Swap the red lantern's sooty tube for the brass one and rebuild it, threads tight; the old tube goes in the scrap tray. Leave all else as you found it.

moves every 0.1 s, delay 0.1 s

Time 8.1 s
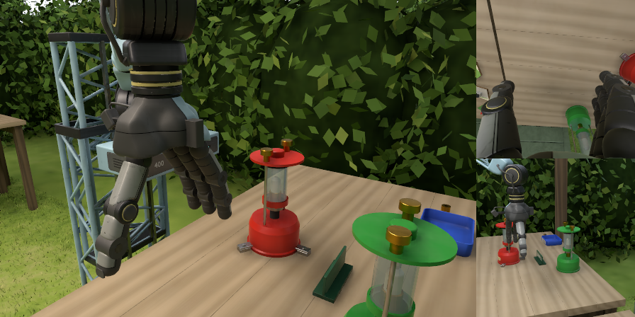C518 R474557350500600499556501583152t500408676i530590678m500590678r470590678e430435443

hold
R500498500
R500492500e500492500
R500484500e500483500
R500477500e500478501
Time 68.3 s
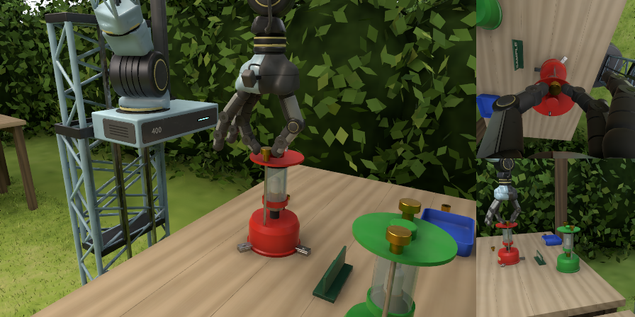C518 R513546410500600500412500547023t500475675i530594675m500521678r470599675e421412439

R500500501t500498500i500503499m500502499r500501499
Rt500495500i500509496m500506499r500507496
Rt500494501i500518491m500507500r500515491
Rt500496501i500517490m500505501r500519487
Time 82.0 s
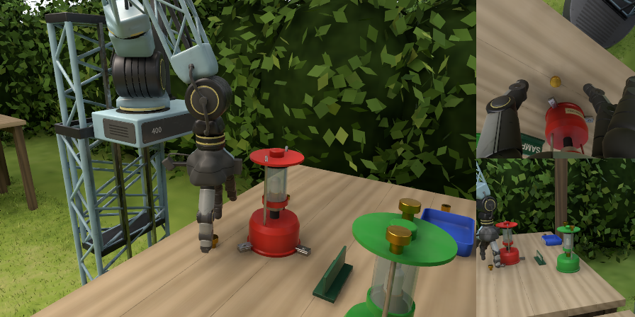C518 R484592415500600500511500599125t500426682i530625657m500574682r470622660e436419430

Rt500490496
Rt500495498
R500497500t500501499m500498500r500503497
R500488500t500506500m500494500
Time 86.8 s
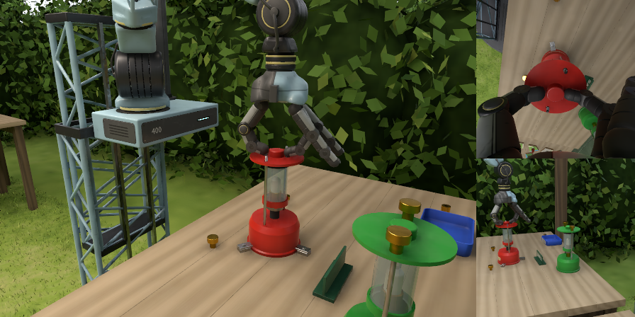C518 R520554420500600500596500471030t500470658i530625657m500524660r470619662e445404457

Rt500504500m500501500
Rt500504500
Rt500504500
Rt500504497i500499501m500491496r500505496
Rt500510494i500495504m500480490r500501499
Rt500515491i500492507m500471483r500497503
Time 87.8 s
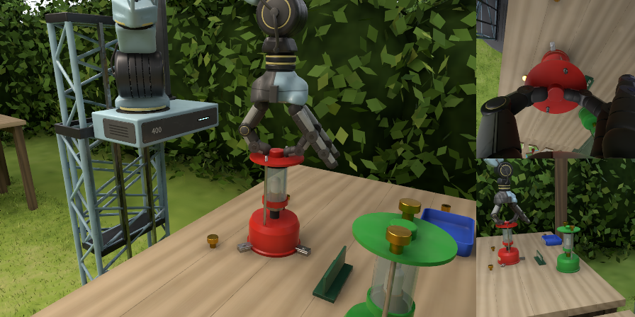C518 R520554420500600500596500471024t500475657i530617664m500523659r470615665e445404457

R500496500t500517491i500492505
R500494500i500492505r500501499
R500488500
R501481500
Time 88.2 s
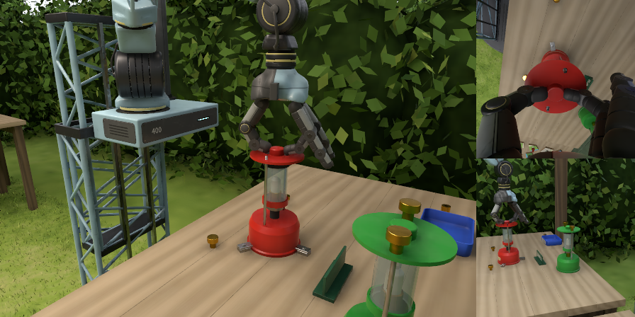C518 R520552420500600500596500471024t500475658i530605672m500522660r470606672e444404458

R506479505i500497501
R514481511
R526487518500500501500i500497501m500472483e507501502
R535494526i500496502
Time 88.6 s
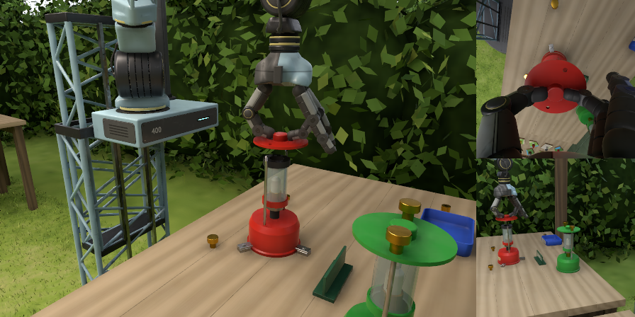C518 R522545421501600500596499471024t500475658i530601674m500522660r470603673e443401463

R540503529i500495502
R541510530
R539518529
R536526527
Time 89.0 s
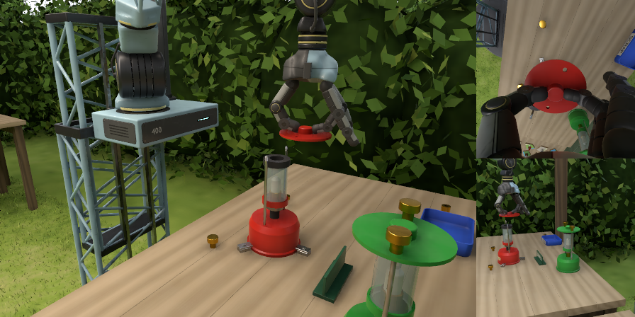C518 R537544433499600500596501471024t500475658i530596676m500522660r470603673e452404460

R531533524
R526539520
R520545515e535523482
R514549511
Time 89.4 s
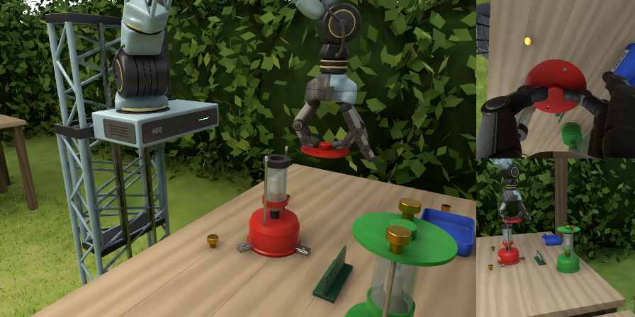C518 R553559445499600500596501471024t500475658i530595676m500522660r470603673e468412454

R507551505
R503551503
R501552501
R499551499
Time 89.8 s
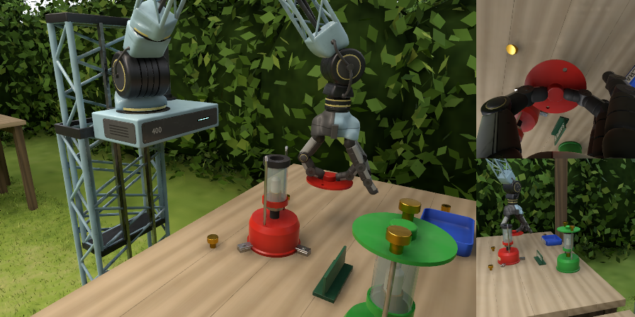C518 R558581448499600500596501471024t500475658i530595676m500522660r470603673e484424447

R499543499e524524491
R499533499
R499523499
R499515500t500513493m500477487r500504497
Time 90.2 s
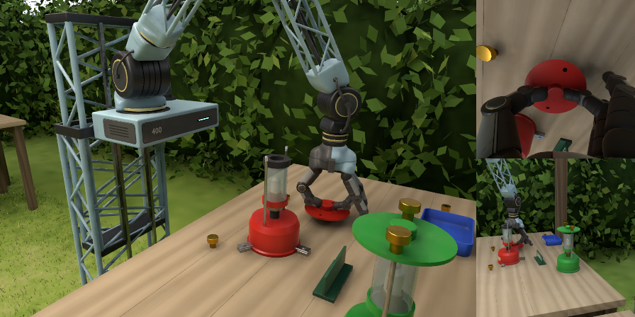C518 R558599448499600500596501471024t500475658i530595676m500522660r470603673e495435443

R499509500t500505498m500490496r500502499
R499508500t500499500m500499500r500501500
R500507500m500501500
Rt500499500r500498501
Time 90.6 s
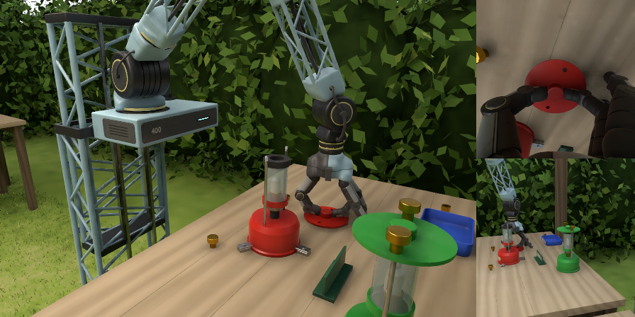C518 R558604448503600500596497471025t500474658i530596675m500523661r470604673e497436444

Rm500501499r500499501
Rt500497499i500502499m500502499
Rt500493499i500510495m500506499r500506496
Rt500491500i500514492m500508500r500510493
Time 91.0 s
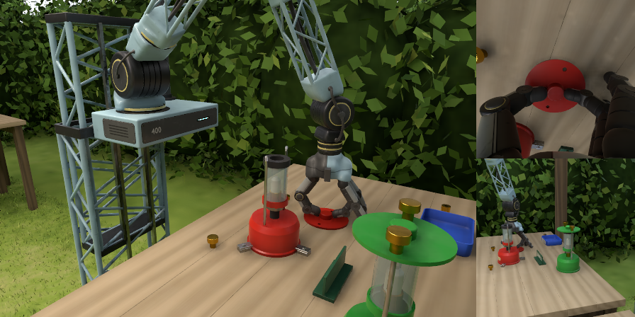C518 R558604448504600500596496471028t500473658i530597675m500525660r470604673e497435444

Rt500494500i500522486r500517488
Ri500518487r500515488
R499500500t500499501i500515488m500501500r500521481
R499494500i500507495m500498500r500510491
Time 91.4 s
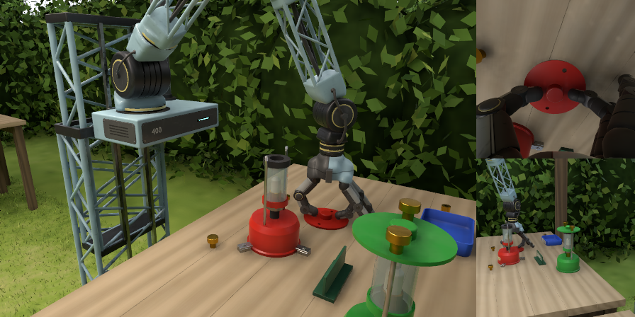C518 R558605448502600500596498471042t500466657i530619662m500532659r470616664e498437444

R500487500m500500501r500505495
R500480500i500499501
R499477499r500502498
R499480499m500501500r500503498
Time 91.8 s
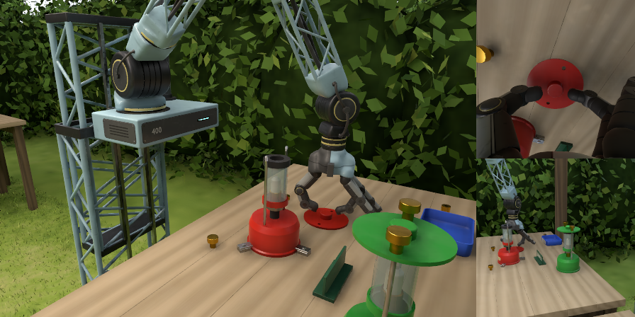C518 R558600448500600500596500471043t500465658i530625657m500531660r470622659e495434444

R500485500i500503497
R500493500
R500498500
R500500500
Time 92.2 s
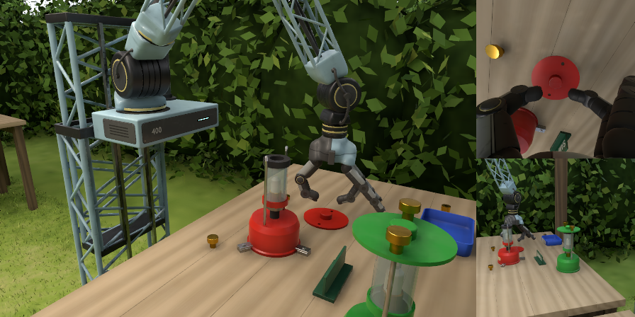C518 R558594448500600500596500471044t500465658i530622659m500532660r470624657e491430445

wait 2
Rt500495506m500506506
Rt500480516m500523516
Rt500461519m500543518
Rt500455512m500546510
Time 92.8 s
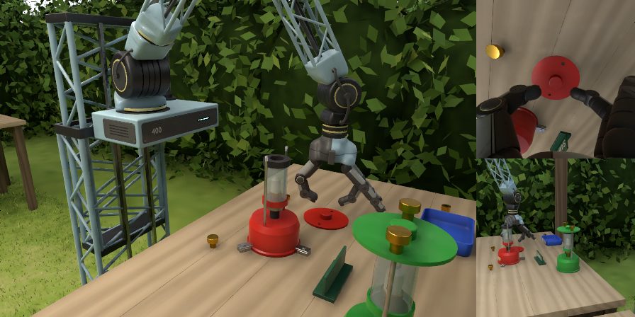C518 R558594448500600500596500471060t500459665i530622659m500542668r470625657e491430445

Rt500464503m500528502
Rm500516499
Rt500490498m500507499
hold
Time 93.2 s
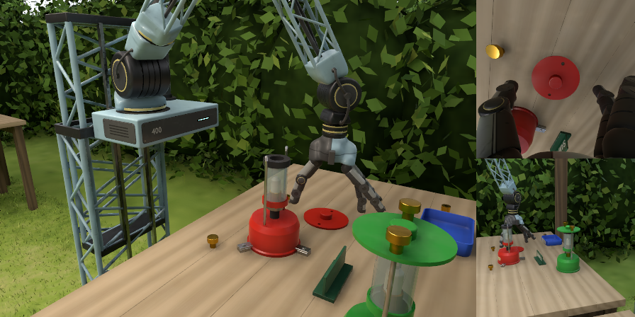C518 R558594448500600500596500471152t500412677i530622659m500587679r470625657e491430445

R499499500t500499499i500502498m500499500
R498492498t500504500m500495500
R495484496t500508500m500492500
R488474491t500509500m500490500
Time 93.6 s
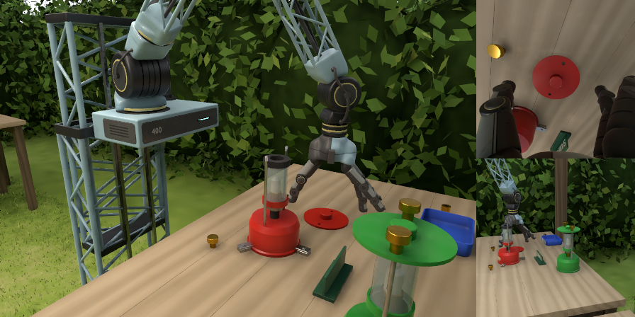C518 R557593448500600500596500471152t500409676i530622659m500589678r470625657e490429445

R481466486t500510499m500490499e466479499
R476461483t500508499m500490499e459477499
R473460480t500507499m500490499
R472461479t500506500m500490500
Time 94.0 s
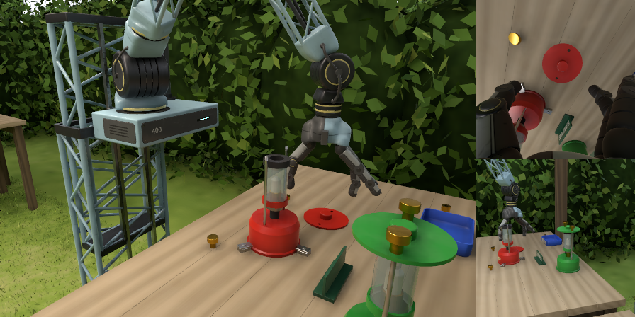C518 R550579442500600500596500471129t500422676i530621660m500574678r470625657e476420446

R471461478t500507500m500490500
R470462477t500507500m500489501
R470463476t500508499m500489500
R469465477t500508500m500489500
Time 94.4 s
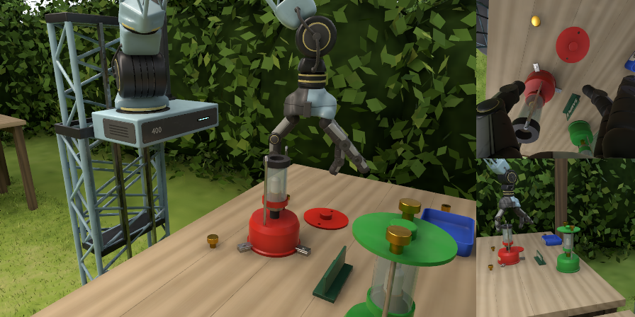C518 R537561433501600500596499471109t500430676i530621660m500562678r470625657e458410451

R469467477t500508500m500489500
R473475479t500509500m500495500
R478483483t500509500m500495500
R486495489t500509500m500495500
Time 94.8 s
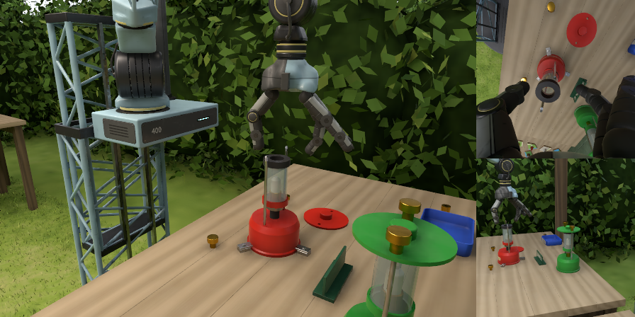C518 R524547423500600500596499471088t500438676i530621660m500550678r470625657e444403460

R492504495t500509500m500496500
R497507497t500509500
R500506499t500505500i500502498m500490499r500498501
Rt500500499i500503497m500499500r500501500
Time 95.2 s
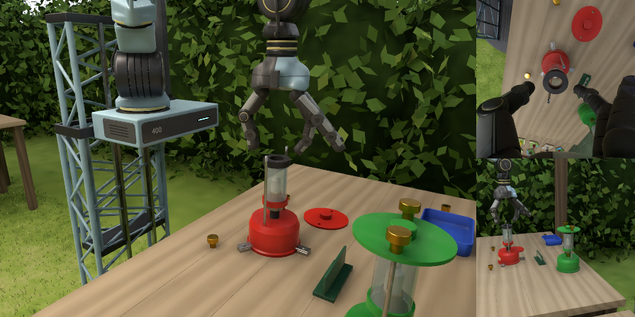C518 R520547420500600500596500471074t500449676i530621660m500546678r470625657e442402460

Rt500502500
R500500500i500505496r500501499
hold
Rm500501500
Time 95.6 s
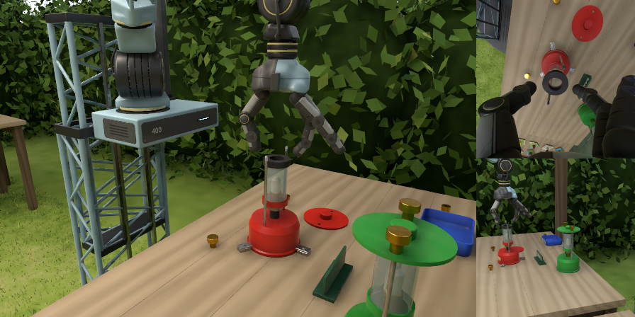C518 R520548420500600500596500471069t500451676i530621661m500543678r470625656e443403459

Rt500501500i500501499
hold
hold
R500507500
R500514499500501499500e501506487
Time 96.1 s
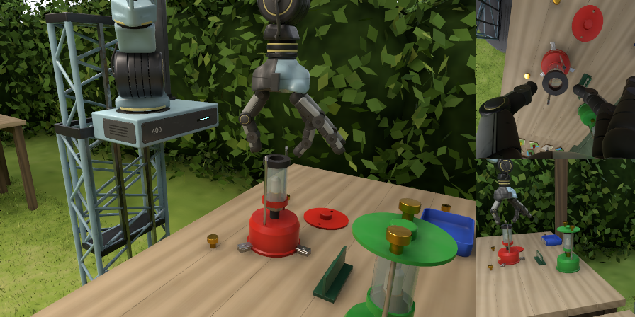C518 R520548420500600500596500471069t500452676i530625657m500544678r470624657e443403459

R500521499
R499523500
R500520501
R500516501t500502500m500498500
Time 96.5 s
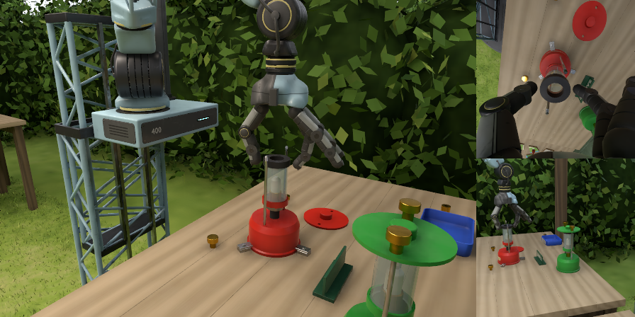C518 R520556420501600500595500470069t500452676i530625657m500544678r470624657e444406453

R499510500t500505500m500495500
R499506500500500500500t500505500
R500503500t500505500m500495500
Rt500505500m500495500
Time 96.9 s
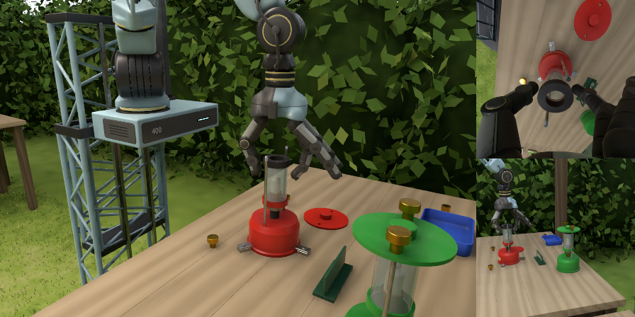C518 R520561420500600500595500470062t500456676i530625657m500541678r470624657e447408450

Rt500505500m500495500
Rt500505500m500495500
Rt500505500m500495500
Rt500505500m500495500
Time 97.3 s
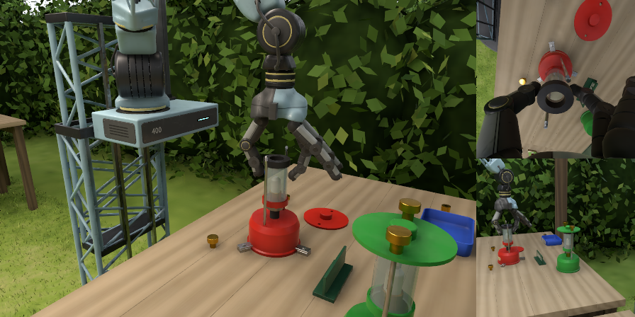C518 R520562420500600500595500470053t500460676i530625657m500536678r470624657e447408450

Rt500502500m500499500
Rt500504499i500498501m500493498r500499502
R500498500t500509498i500494505m500486497r500496504
R500489500t500512497i500493506m500481495r500493506
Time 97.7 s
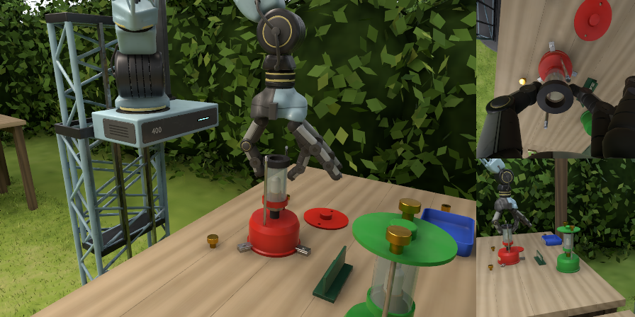C518 R520562420500600500595500470047t500463676i530623658m500533678r470624657e447408450

R500477500i500492506r500493506
R500463500t500513497i500492506m500482495r500492506
R500453500i500492506r500492506
R500449500i500492505r500492506
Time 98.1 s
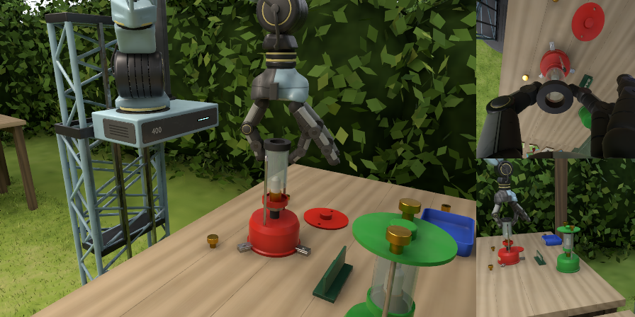C518 R520552420501600500595499470045t500464676i530615665m500532678r470617664e443404456

R499450499i500492505r500492505
R495459493i500492505r500492505
R490470484i500492505r500493504
R482484471i500492504r500493504e490500497
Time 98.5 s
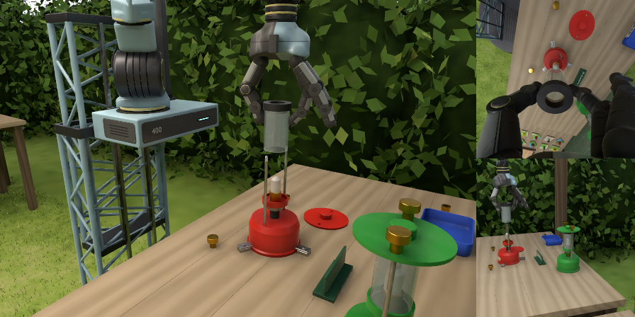C518 R518530418501600500596499470045t500464676i530604672m500532678r470605671e437398471

R475495461
R472506456r500495502
R472515456i500497501
R472522458r500497501
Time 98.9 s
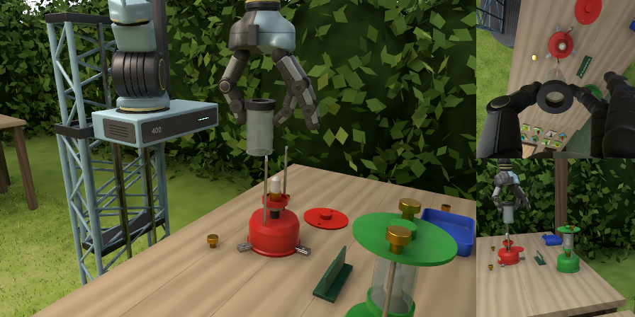C518 R507529401500600500595500470045t500464676i530597675m500532678r470598675e433399467

R473526460r500497501
R475531462
R477535465e492518463
R479539467
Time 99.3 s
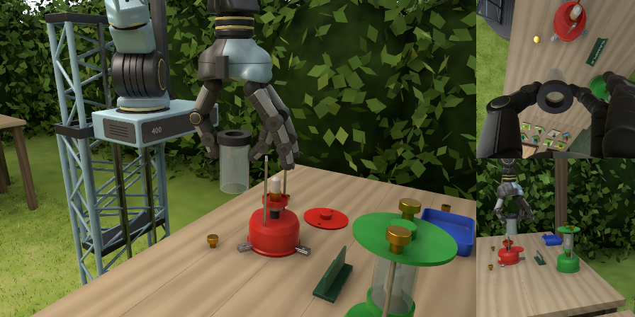C518 R496542383500600501595500470044t500464676i530595676m500532678r470595676e431405452

R480542470
R484545476
R487548480
R490550484
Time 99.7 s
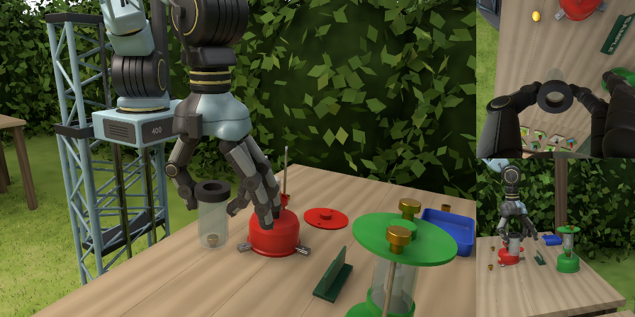C518 R488561371500600501595500470044t500464676i530595676m500532678r470595676e428414436

R494551489
R498545496e506523473
R500536500e506519480
R500525501e507512487
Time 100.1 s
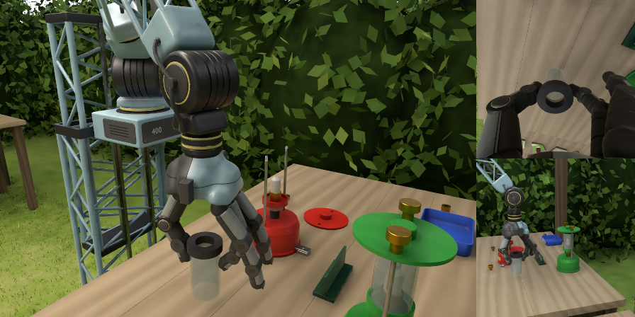C518 R485582367500600501595500470044t500464676i530595676m500532678r470595676e430425422

R501516501t500510498m500486497e506507492
R501509500t500503499m500495499e504504496
R499505500t500499500m500501500e502503498
hold
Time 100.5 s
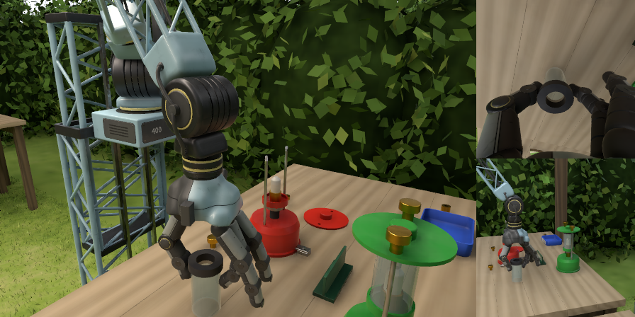C518 R485589367500600500596500470046t500463676i530595676m500533678r470595676e433430417

Rt500499500
R501501500t500499500m500501500
Rt500497500m500503500
Rt500493500i500510495m500507500r500510495
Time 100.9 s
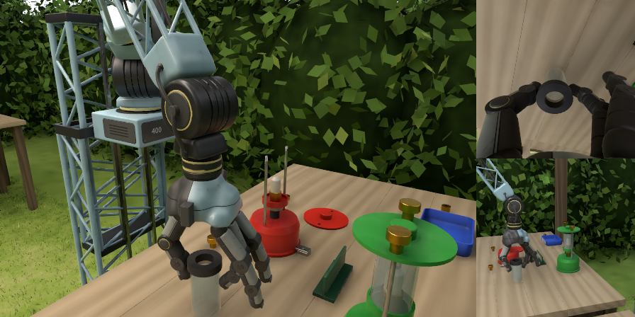C518 R485589367500600500595500470049t500462676i530595676m500534678r470595676e433430417

Rt500489500i500519489m500510500r500517491
Rt500492500i500520488r500517490
Rt500496500i500518488m500505500r500516489
Ri500511492r500513490
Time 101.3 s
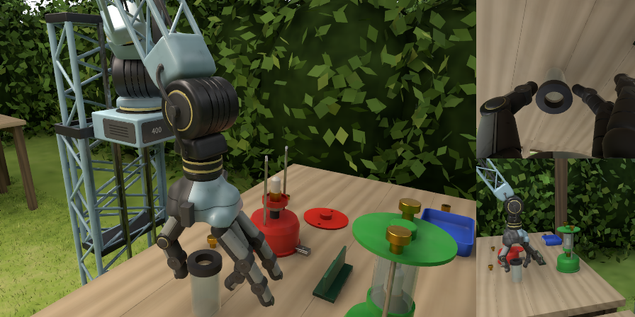C518 R485589367500600500595500470066t500453676i530611667m500543678r470610668e433430417

R500494501i500507494r500510493
R500483501r500506495
R500470500t500504500i500503497m500496500
R500458500t500507500m500493500
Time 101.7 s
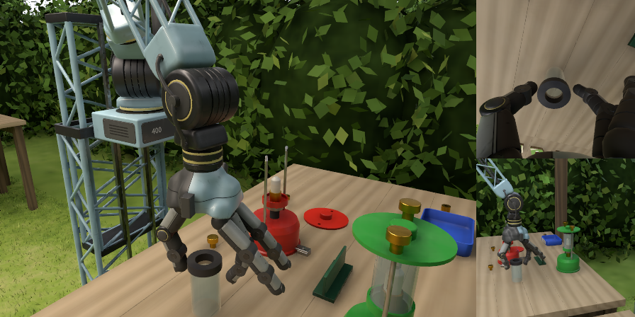C518 R485584367500600500596500470068t500453676i530623658m500544678r470623658e432428419

R502451504t500510500m500490500r500501499
R505448509t500511500m500489500
R510450516t500512500m500488500
R516454523t500502499m500497499e498478532
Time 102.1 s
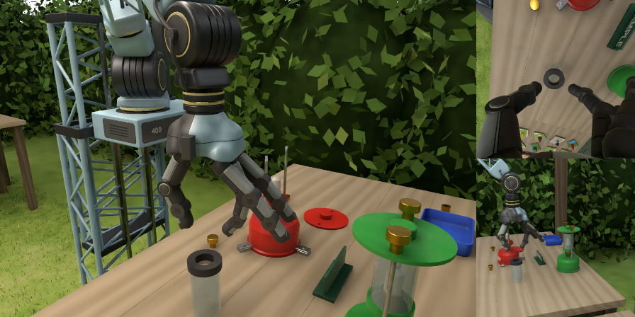C518 R487562370500600499595499470047t500463676i530625657m500533678r470624657e429417431

R520461530t500506499i500497503m500491498r500497503e501480532
R523468536t500503500i500500501m500497500r500501500
R527475540t500505500
R529482543t500501500m500499500
